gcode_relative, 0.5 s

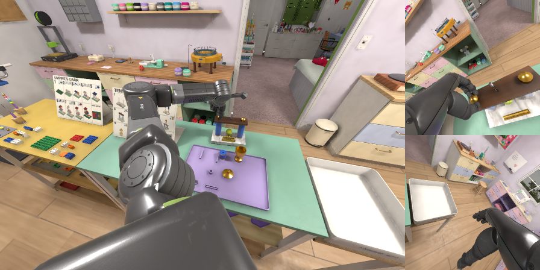R 456 -209 381, 0 0 -100, 100 0 0, 96, tips 15 -12 123, 21 106 124, 4 106 125, -13 107 122, -28 104 102. L 377 624 164, -1 -1 -100, -42 -91 1, 15, tips 17 -33 124, 25 -61 125, 5 -63 125, -9 -40 59, -21 -40 54. Base. Head 66 42. Camera 32 78 616, 29 67 -68, 91 -41 -1

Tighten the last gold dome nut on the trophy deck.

T1 G91 G1 X-0.3 Y-0.2 Z0.1
T2 G91 G1 X-1.5 Y0.0 Z0.3 A0.1 B-0.1 C-47.0 S0.2
T2 M100 (thumb) -0.3 3.1 2.0
T2 M100 (index) 0.6 -1.0 1.1
T2 M100 (middle) 0.6 -1.3 1.0
T2 M100 (ring) -0.5 -1.6 -2.1
T2 M100 (little) -0.6 -1.9 -2.2
